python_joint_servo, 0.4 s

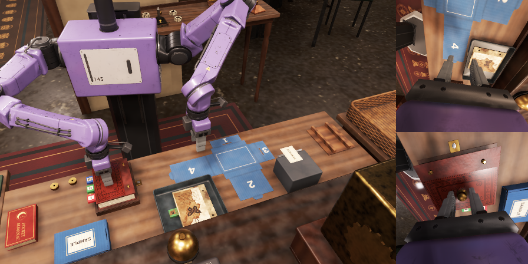R joints 92 22 81 97 61 98 -60, 464 -15 75, 0 0 -100, 96 26 0, 34. L joints 165 43 11 122 -33 -72 -22, 420 293 173, 0 0 -100, 97 26 0, 40. Torso joints 708. Base. Camera 1093 243 869, -72 5 -69, 7 100 0
right.servo_j([1.600, 0.385, 1.419, 1.697, 1.057, 1.713, -1.052])
right.gripper.move(0.034)
left.servo_j([2.874, 0.746, 0.197, 2.128, -0.570, -1.252, -0.378])
left.gripper.move(0.040)
torso.move(0.708)
base.move(0.000, 0.000, 0.000)

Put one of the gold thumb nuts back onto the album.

right.servo_j([1.626, 0.397, 1.428, 1.710, 1.072, 1.734, -1.068])
